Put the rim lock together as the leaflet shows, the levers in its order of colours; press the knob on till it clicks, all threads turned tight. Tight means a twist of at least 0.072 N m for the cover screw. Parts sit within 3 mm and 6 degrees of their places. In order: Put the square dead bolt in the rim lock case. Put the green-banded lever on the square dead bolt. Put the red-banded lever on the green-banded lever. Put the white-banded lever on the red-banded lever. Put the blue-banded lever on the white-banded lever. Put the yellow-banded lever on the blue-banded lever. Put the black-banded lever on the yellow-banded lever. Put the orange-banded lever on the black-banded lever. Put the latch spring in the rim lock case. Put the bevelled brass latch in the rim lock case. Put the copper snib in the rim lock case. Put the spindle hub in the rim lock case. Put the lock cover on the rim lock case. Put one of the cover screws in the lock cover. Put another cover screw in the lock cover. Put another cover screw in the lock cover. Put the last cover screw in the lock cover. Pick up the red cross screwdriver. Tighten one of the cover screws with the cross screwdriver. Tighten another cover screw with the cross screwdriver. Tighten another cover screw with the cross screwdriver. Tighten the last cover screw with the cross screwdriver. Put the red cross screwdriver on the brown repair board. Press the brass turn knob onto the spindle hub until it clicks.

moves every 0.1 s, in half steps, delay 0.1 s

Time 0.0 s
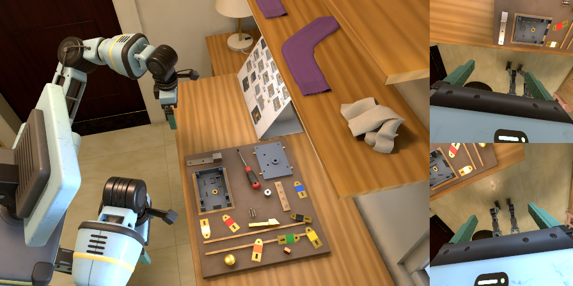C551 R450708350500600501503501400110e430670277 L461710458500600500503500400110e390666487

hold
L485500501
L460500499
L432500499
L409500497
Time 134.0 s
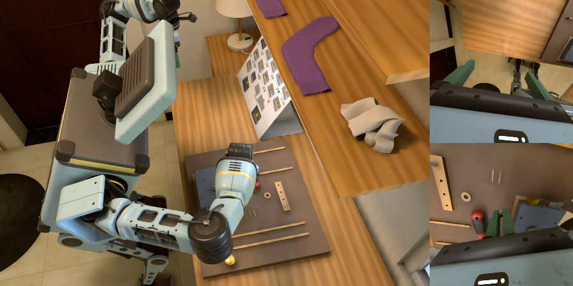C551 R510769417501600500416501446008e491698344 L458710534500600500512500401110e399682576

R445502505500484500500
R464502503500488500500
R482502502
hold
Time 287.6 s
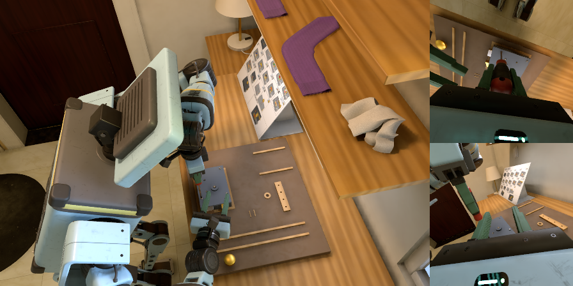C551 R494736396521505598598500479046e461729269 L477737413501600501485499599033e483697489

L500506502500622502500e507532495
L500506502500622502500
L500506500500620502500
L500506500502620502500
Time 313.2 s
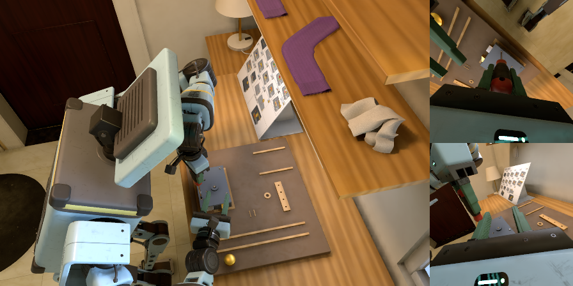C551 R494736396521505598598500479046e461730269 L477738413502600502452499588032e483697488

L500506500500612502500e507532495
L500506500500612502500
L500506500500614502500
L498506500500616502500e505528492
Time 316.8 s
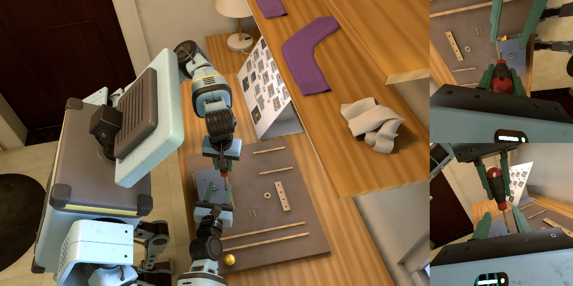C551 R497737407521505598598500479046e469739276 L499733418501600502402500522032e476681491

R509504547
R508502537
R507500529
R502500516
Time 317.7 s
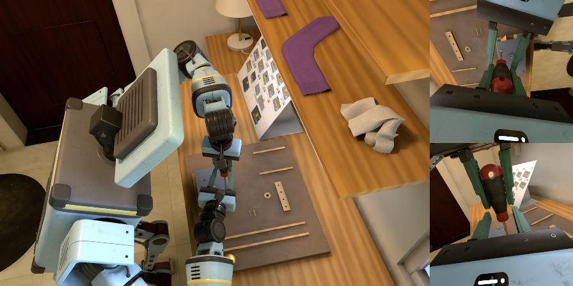C551 R499738419521505598598500479045e478748289 L499733417501600502402500522032e476681491

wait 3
R500500500
hold
hold
L500500500500500500515
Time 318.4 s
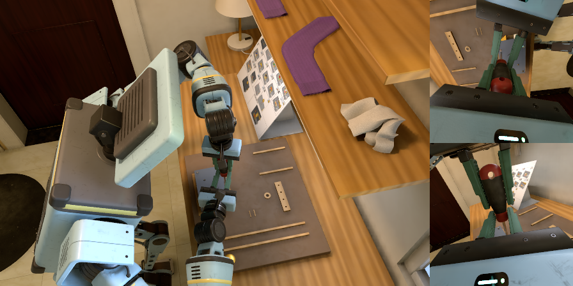C551 R499738419521505598598500478026e478748290 L499733418500600502402500522032e476681491

hold
hold
hold
L502486504
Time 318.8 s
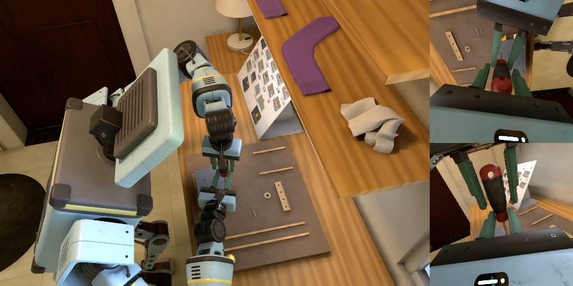C551 R499738419521505598598500479026e478748289 L499733418500600502402500522047e476681491

L503464512e487478507
L503440526
L502422540
R504502504494508501500e505508509 L494430560
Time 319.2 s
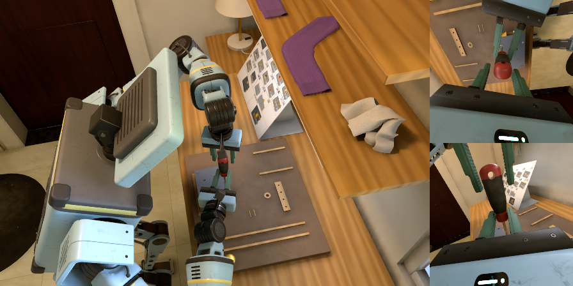C551 R499738419521505598598499479026e478748289 L500724422500600502402500522047e474677493

R513504509485524505500 L484456585
R521504514479538508500e525532555 L477482592e458502578
R524502516477546510500e541522574 L480494584e459506570
R525502515477548512500e558498588 L481498574e462510563
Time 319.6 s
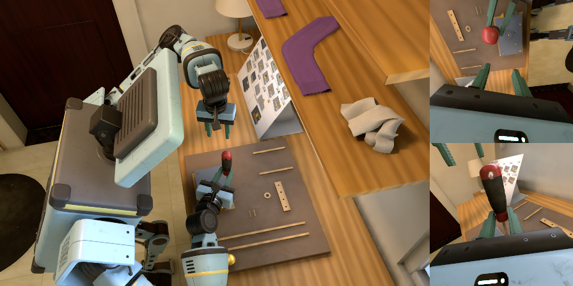C551 R502739421540518590591500459026e480752296 L496715439501600501402500522047e466675506

R527504513476552516500e572462600 L481498574e460516560
R527506513474556520500e581426615 L478498580e455518564
R525506515473560525500e574412630 L475498588e447522565
R525508515477566530500e559402638 L474498598500500500500e439526566
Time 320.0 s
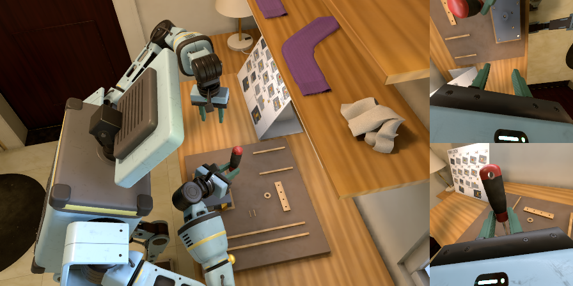C551 R508741424567539563569500427026e495745317 L491715456501600501402500522047e456678520

R523510512479570534500e541390633 L474496598
R519510510482570536500e520390623 L475498590
R517510512486570539500e503402607 L479498572
R515512516492570539500e493414590 L487498551
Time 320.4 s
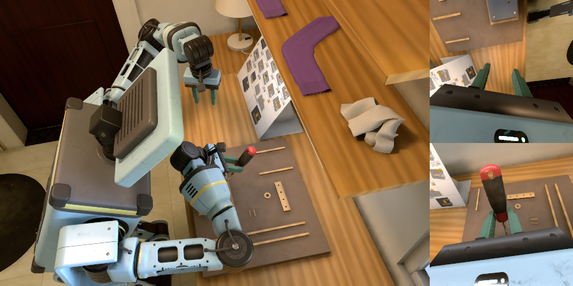C551 R513743427574565518523500403026e503723345 L486714477501600501402500522047e443685533

R514512519500570540500e487428575 L493498531
R514516521506570541500e481438566 L496500516
R514518525512570539500e480442556
R513520529519568536500e479452546 Le502504500
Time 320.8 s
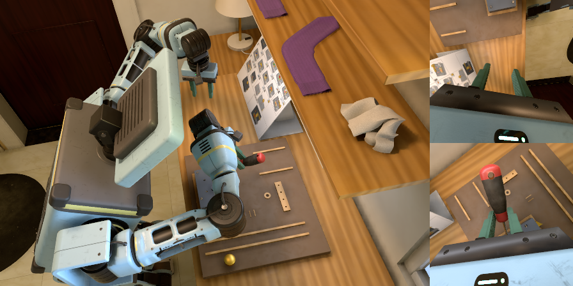C551 R516746431550585483470499405026e501707363 L484714483501600501402500522047e437687537

R511522529523568534500e480462538
R511520531527570531500e485478527
R511522533529568527500
R509522531532566523500
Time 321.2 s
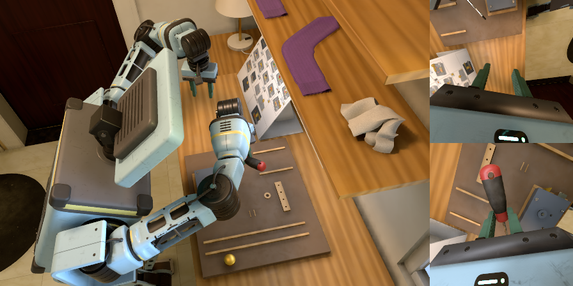C551 R518751438516597482425500434026e496699372 L484714483500600502402500522047e438688537

R509524529532560517500
R510532523523542510500
R510542519514526505500
R505554511
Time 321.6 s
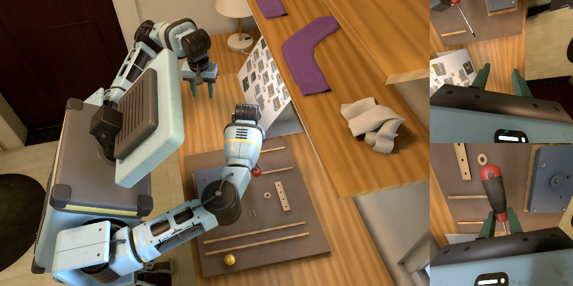C551 R520758444500600498406500467026e498706371 L484714483500600502402500522047e438688537

R502564502
R500566500
R500562500
R500552500
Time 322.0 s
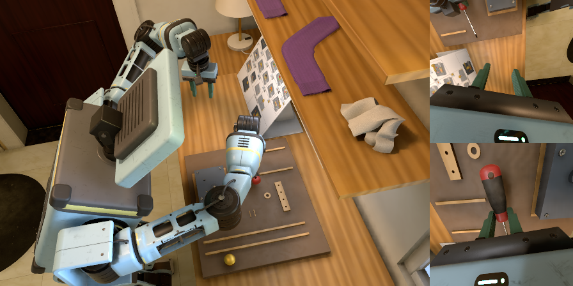C551 R521771445500600500405500470026e498714372 L484714483500600502402500522047e438688537

R500540500
R500526500
R500516500
R500508500
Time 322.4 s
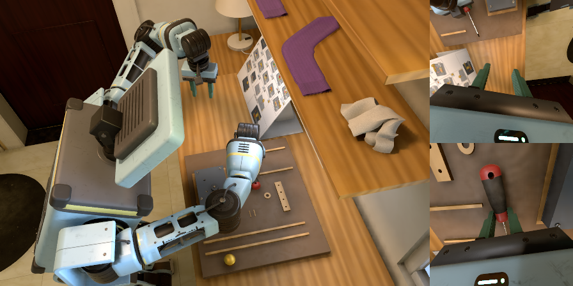C551 R521779445500600500405500469026e498719372 L484714483500600502402500522047e438688537

hold
hold
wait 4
R498506500500500500512
hold
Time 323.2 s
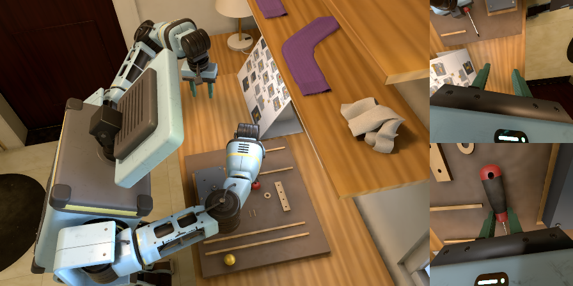C551 R521779445500600500405500470026e498719372 L484714483500600502402500522047e438688537

hold
L500500500
R500492500
R502468500
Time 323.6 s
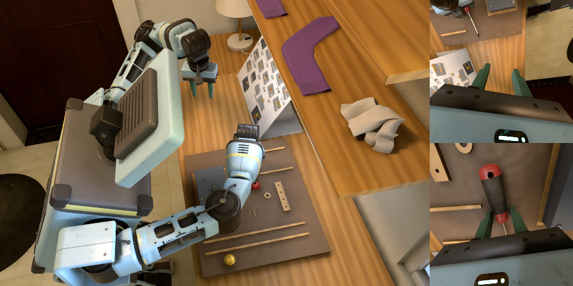C551 R520780445500600500405500469038e498719372 L484714483500600502402500522047e438688537

R501446494
R496436481500502500500
R490442461e515476453
R481468430500504500500
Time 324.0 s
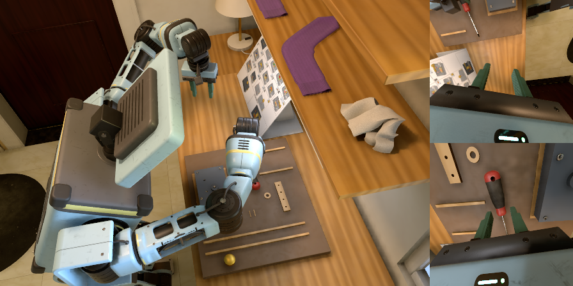C551 R520768442501600500405501470038e499714369 L484714483500600502402500522047e438688537

R475494405500504502510
R474504395500504502500
R472504395500506502500
R470506395500506502500
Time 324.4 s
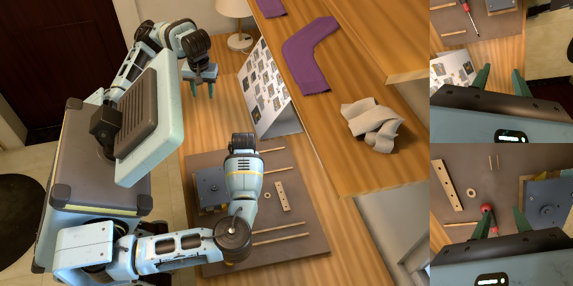C551 R515766422501600500404501473048e504713348 L484714483500600502402500522047e438688537

R472506395500506502500
R472504395500506502500
R472504395
R472506395498504502500
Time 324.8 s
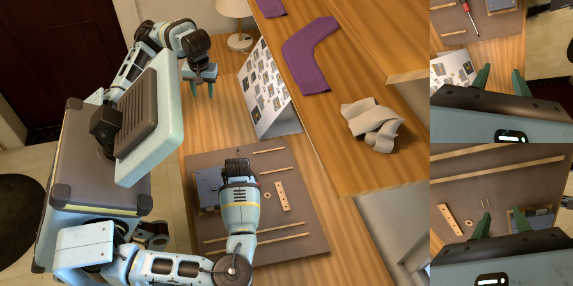C551 R509767399500600501403501477048e502714325 L484714483500600501402500522047e438688537

R472506395498506502500
R472504395500506502500e454498399
R472504399500506500500e447496404
R475504409e446500416 L500500500
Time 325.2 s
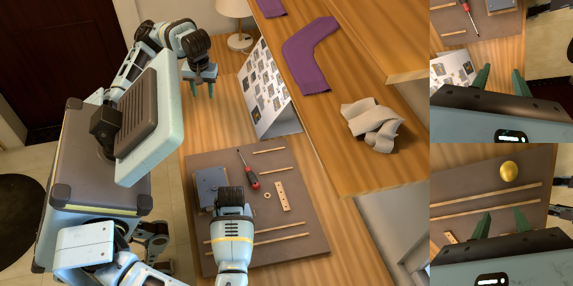C551 R503768376500600501402500481048e494714302 L484714483500600501402500522047e438688537

R479504424500504502500e449502431
R487502446
R491502467
R495502485
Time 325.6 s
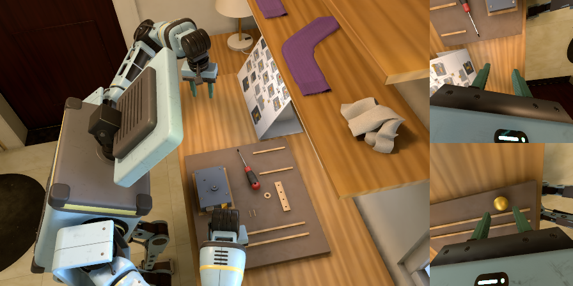C551 R499768361500600501401500484048e484715286 L484714483501600502402500522047e437687537

R500500496498502500500
hold
R500500500500500500500
R500506500
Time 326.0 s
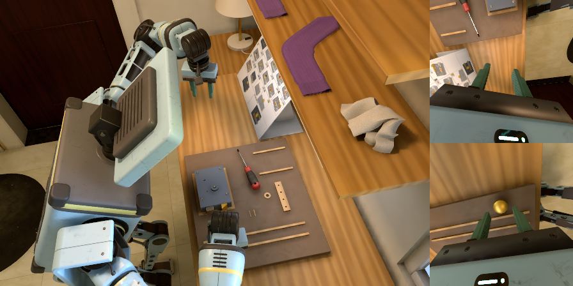C551 R499769360500600500401500485048e482715285 L484714483500600502402500522047e437687537

R502526500
R504544500
R502550500
R500544500
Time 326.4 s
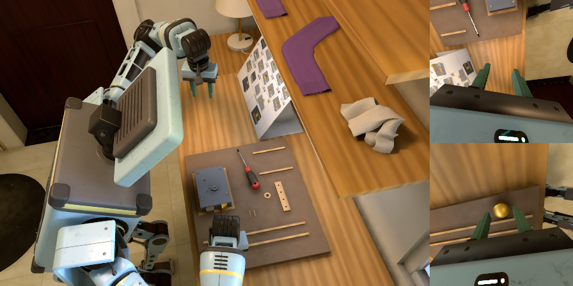C551 R500775360500600500401500484048e482717285 L484714483500600502402500522047e437687537

R500532500
R500522500
R500512500
hold
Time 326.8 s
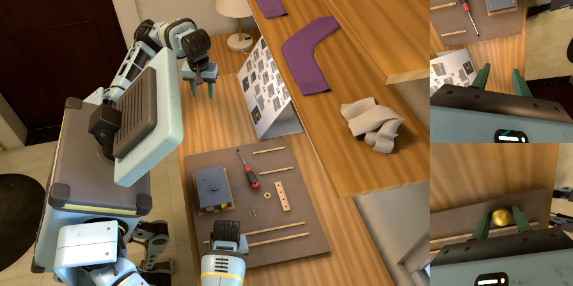C551 R500781360500600500401500484048e482721285 L484714483500600502402500522047e437687537

hold
R500504500500500500478
hold
hold
hold
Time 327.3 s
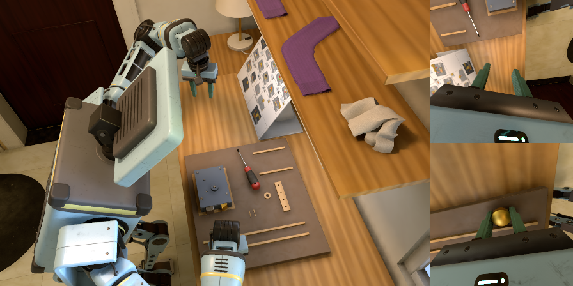C551 R500781360500600500401500484035e482721285 L484714483500600502402500522047e437687537

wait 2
R500478500
R500450502e504472502
R498438520e515466514
R494442542e529472531
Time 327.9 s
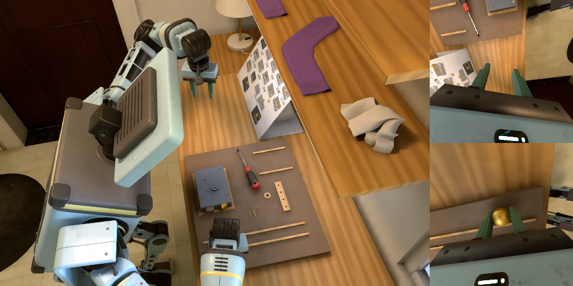C551 R500776360500600501401500484035e482718285 L484714483500600502402500522047e438688537

R489464571e548482561
R485490595e560494586
R483500607e560498602
R481500609
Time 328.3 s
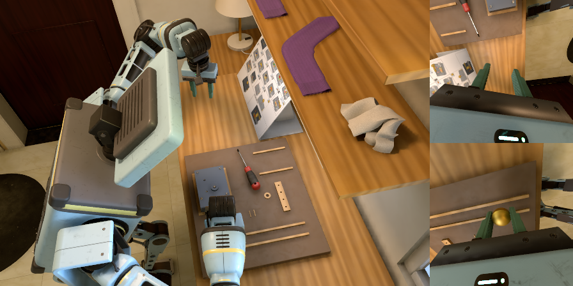C551 R497768374500600500401500484035e492714298 L484714483500600502402500522047e438687537

R481500609
R483498609
R483500609
R481500607e517496608
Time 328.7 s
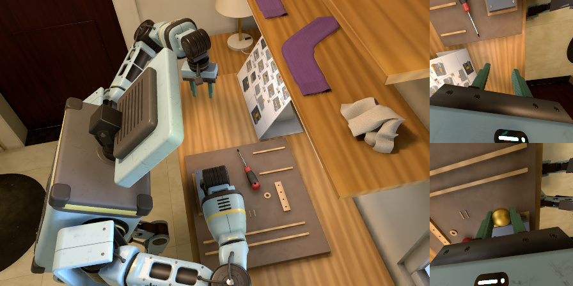C551 R493768398500600500401500484035e502715322 L484714483500600502402500522047e438688537

R483500595e508494597
R486500581
R492498560
R494500538
